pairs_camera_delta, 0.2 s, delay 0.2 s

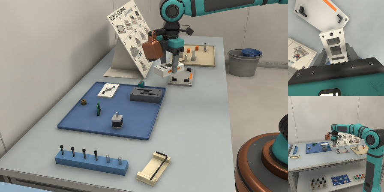R 99 -116 1051, 1 87 49, 59 39 -71, 57. Camera 495, -2 -87 -48

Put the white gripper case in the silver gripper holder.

position x=+62 y=-30 z=+68 rotation rx=-0.6 ry=-33.0 rz=-18.5 grip=-10
